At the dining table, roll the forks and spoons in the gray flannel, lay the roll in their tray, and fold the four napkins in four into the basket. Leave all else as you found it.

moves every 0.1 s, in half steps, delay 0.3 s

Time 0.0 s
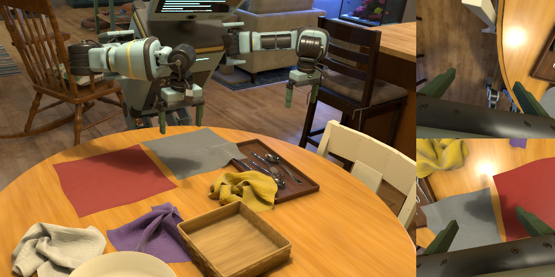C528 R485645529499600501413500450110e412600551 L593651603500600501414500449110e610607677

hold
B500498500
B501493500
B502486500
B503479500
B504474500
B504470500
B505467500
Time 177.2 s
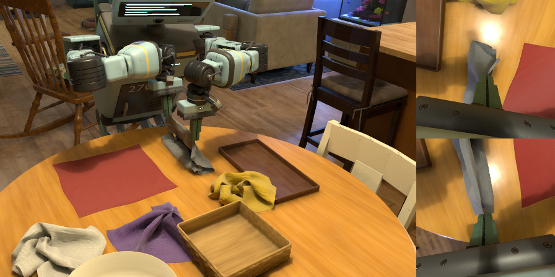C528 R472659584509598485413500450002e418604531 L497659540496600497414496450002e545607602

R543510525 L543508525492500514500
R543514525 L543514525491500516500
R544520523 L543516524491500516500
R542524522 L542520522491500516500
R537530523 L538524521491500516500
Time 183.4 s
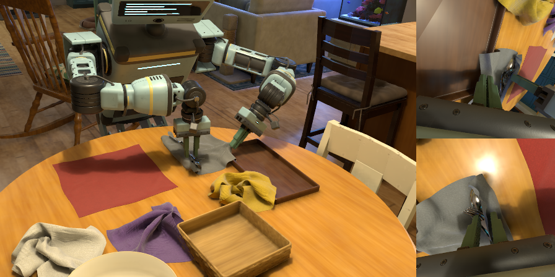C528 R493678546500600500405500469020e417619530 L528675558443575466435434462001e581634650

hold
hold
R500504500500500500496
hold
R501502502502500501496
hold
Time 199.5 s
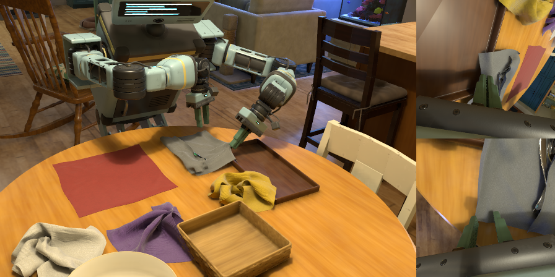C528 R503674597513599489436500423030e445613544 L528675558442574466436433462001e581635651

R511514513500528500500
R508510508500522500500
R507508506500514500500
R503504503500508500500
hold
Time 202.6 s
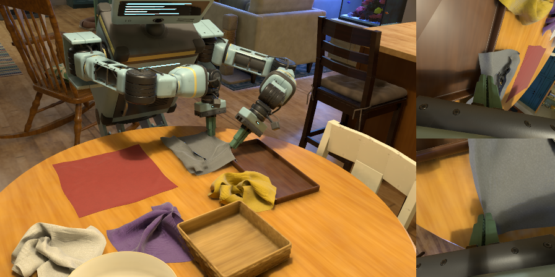C528 R511684597509598485413500450002e453619551 L528675558442574466436433462001e581635651

R500508500501500498504
hold
hold
hold
hold
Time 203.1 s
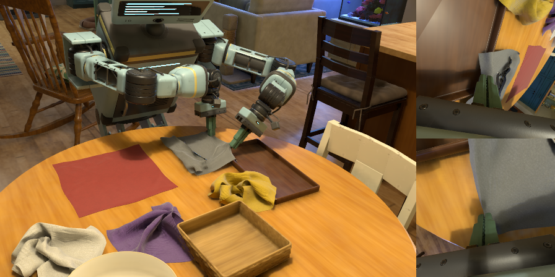C528 R511684597509598485413500450002e453619551 L528675558442574466436433462001e581635651

R500494500 L500498500501500498500
R497478497 L500494500501500496500
R493460496 L496486499504500493500
R489452495 L495482496507500490500
R485448494 L490474493508500486500
R484450491 L486468492509500482500
R479452488e481470486 L480464490512500480500
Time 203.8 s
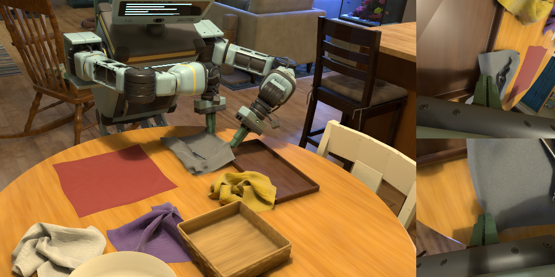C528 R511679597509598485413501450002e451617550 L528674558445577467434436461001e581633650

R475454487e479470486 L477466487512500480500
R471456484e474472482 L473466484512500479500
R469460483 L469466483513500477500e469450439
R466466480 L467470483513500475500e463448438
R464470480 L466474482513500477500e458452436
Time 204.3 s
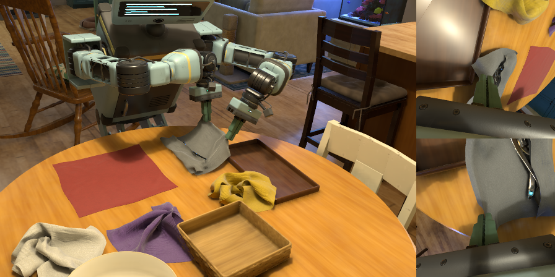C528 R506666594509598485413501450002e447610546 L524665556458587475425451456001e578625639

R460476479 L462482481514500479500
R459478476 L463480477512500479500
R457484475 L460486479512500480500
R457488475 L460490479509500482500
R462490479 L466492480509500484500
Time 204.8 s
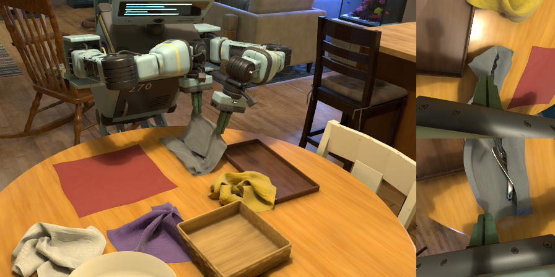C528 R497657589509598485413501450002e438605541 L515658551477596487417473451001e569613623

R468494481 L471494484508500488500
R475498485 L477498487505500491500
R482500491 L484500491504500493500
R491500495 L493500496
L498500499
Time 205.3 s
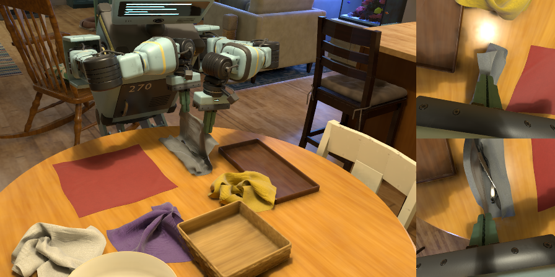C528 R487654583509598485413501450002e427604535 L506655545491600495414490450001e555606610

hold
hold
hold
hold
hold
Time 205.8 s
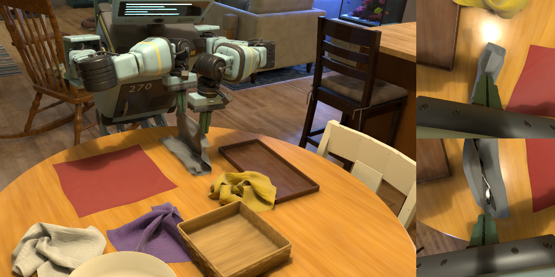C528 R484654581509598485413500450002e425604534 L503655544495600497414495450001e552606607

hold
hold
hold
hold
hold
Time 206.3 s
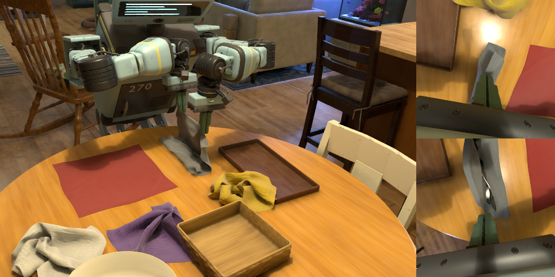C528 R484654581509598485413500450002e425604534 L503655544495600497414495450001e552606607

hold
hold
hold
R487496494 L491500495501500498500
R475492487 L482500489501500496500
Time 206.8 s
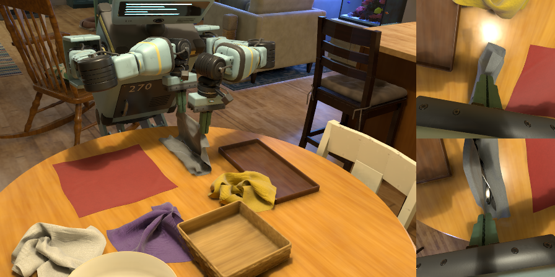C528 R484654581509598485413500450002e425604534 L503655544495600497414495450001e552606607

R463492477 L471500484504500495500
R456496473 L466500482504500495500
R452502472 L464502480504500495500e455494475
R453508474499500502500 L464508480e456492477
R455516475 L464516480e462502479
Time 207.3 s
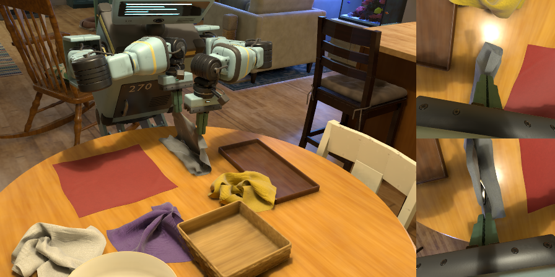C528 R480653579509598485413501450002e420604532 L501655542497600498414496450001e547605604

R459526476 L466524482
R462532479 L466530482
R464538480 L470534481
R468540481 L473536484
R471544484 L475538487
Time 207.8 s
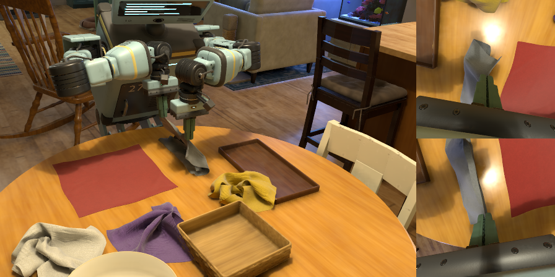C528 R467656571509598485413500450002e405607528 L491658536500600500414500450001e537606598

R475546487 L479542488
R479548488e469526498 L482546489
R484550491e477524500 L486546492
R490550493 L491546493
R495544496 L497540497
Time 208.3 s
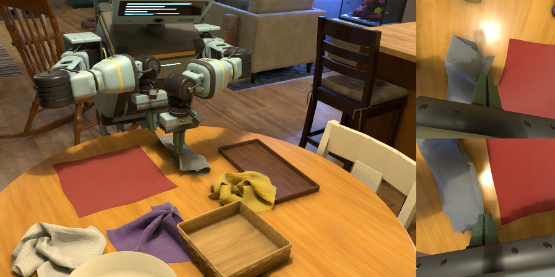C528 R459667567509599485413500450002e394615526 L484668532500600500414500450001e529612594

R498538499 L500538500
R502528501 L502528501
R502522501 L503522503
R502512501
L502504501
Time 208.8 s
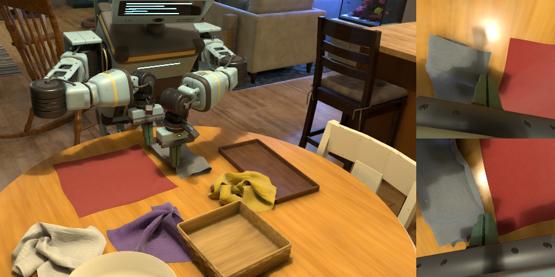C528 R456679565509599485413500450002e390622526 L482679531500600500414500450001e527618593

hold
hold
hold
L498500499497500503500
R498500499 L494500498495500509500
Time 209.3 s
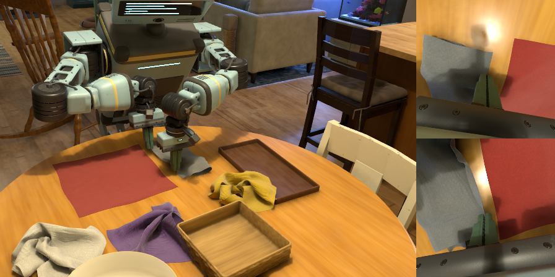C528 R457682565509598485413500450002e391625526 L482682531500600500414500450001e528620593

L495500496492500514500e525502507
R498500499 L495500496491500516500
L495500496491500516500
R499498498 L495500496492500514500
L497500497493500510500
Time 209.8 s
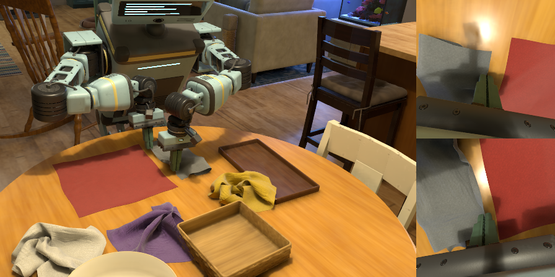C528 R456682565509598485413500450002e390625526 L481682531493600495414491450001e531620594

R498500499 L496500499496500507500
hold
L500500500499500502500
hold
hold
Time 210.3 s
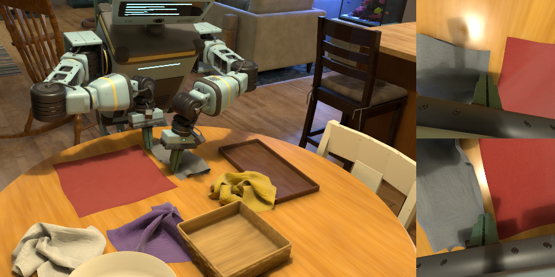C528 R456682565509598485413500450002e390625526 L480682530483598490415480451001e536623597

hold
R500500500500500500510 L500500500500500500511
R498500499 L498500499
R497500497 L497500497
R497500497 L495500496
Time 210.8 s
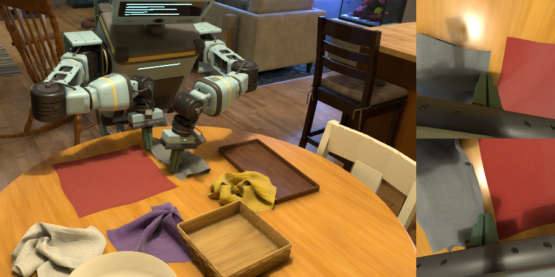C528 R456682565509598485413500450003e390625526 L480682530482598489415479451004e537623597

R496500499
R496500499 L498500499
L498500499
hold
hold
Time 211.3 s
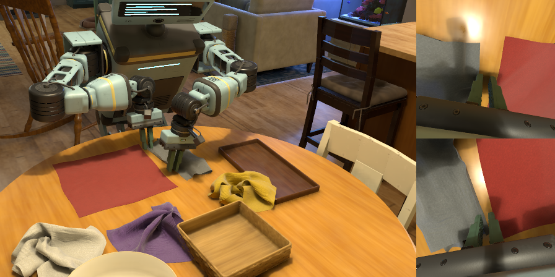C528 R455682565509598485413500450012e389625526 L479682530482598489415479451012e536623597

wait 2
R490500497 L495502496499500502500
R483502495 L488502492496500505500
R477502492 L482500491493500510500
R477500492 L484496491492500514500
R487488494 L491488495496502513500
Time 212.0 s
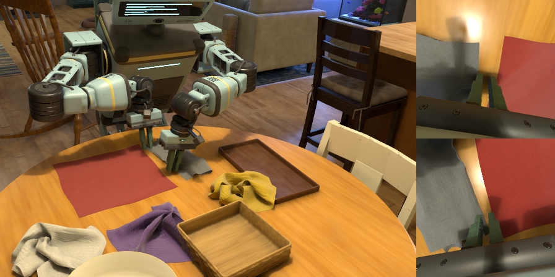C528 R455682564509598485413500450012e387625526 L479682530482598489416479451012e536623596

R499478498e494480498 L498478499504502509500
R505476497e504478499 L504474501505502504500
R507480498 L505478504504502501500
R505484497 L506484502
R504488499 L506490502502500501500
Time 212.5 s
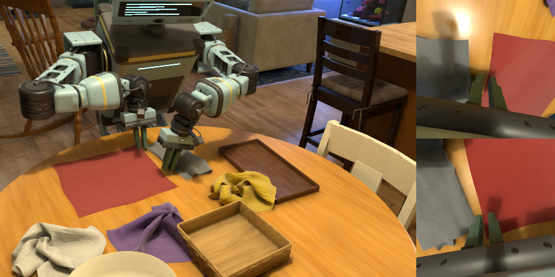C528 R450680563509598485413500450012e382623527 L476680528472595486418469452012e537625597

L502494501
hold
hold
hold
R515494506500500500540 L512494508505500497540
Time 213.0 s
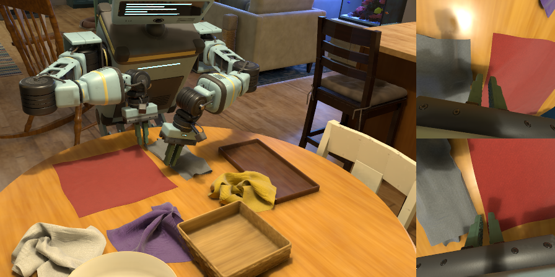C528 R452676562509598485413500450012e383620527 L477676528471595489418469452012e537623597

R534486514500500500540 L526488518510500493540
R551482518500500500540 L539482523516502488540e504472501
R558480522500500500540 L544480529519502485540
R560478523500498500537 L546478529519502485540
R558478523e567478504 L544480529519502485528
R552482521e559482506 L541482526516502486500
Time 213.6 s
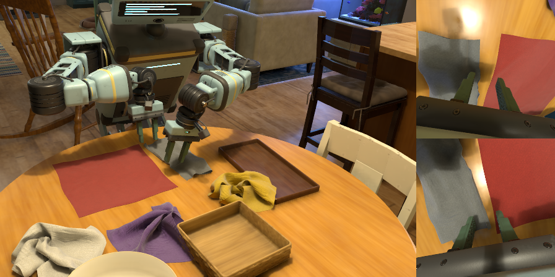C528 R458674565508599485413500450048e391619526 L482674531476597496416477451048e538620598

R543484516 L533484522514500487500
R532488513 L526488518511500491500
R524490511 L517490513508500494500
R513496506
L502498501
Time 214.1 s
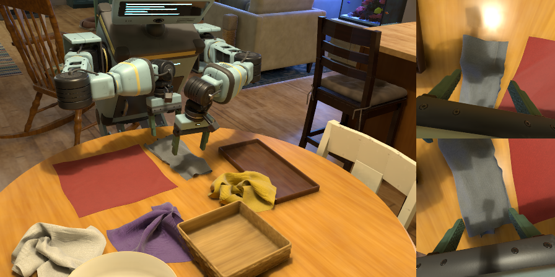C528 R471669570508599485414500450085e409615528 L492669538488599510414494450090e539615598

R500500500 L500500500
hold
R502502501 L500502500
R503514503 L501514502
R507530506 L503530503
R509542507 L503544503
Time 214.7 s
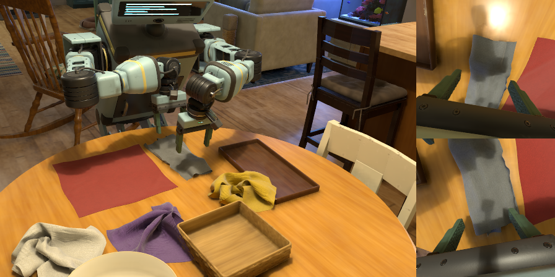C528 R475668572509599485414500450085e413615528 L495667540491599515414500449090e539614598

R507548504 L503550503
R503546503 L501548502e501520498
R500540500 L500542500e500514500
R500530500 L500530500
R500522500 L500522500
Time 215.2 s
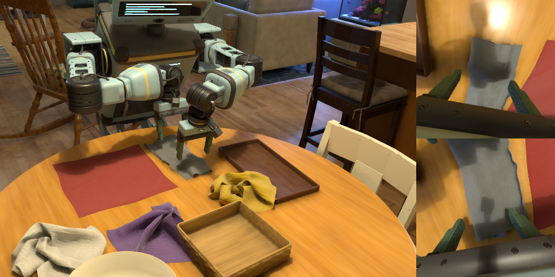C528 R477676573508599485414500450085e415620529 L496676541491599515414500450090e541618599

R500512500 L500512500
hold
hold
hold
L500500500
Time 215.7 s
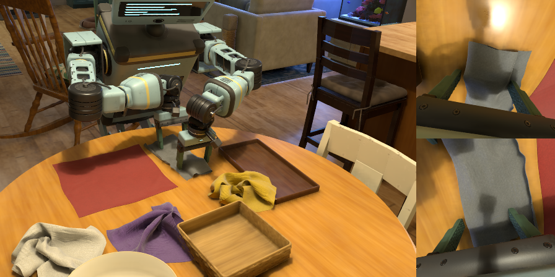C528 R477683573509598485414500449085e415624529 L496683541491599515414500450090e540622599

hold
hold
hold
hold
hold
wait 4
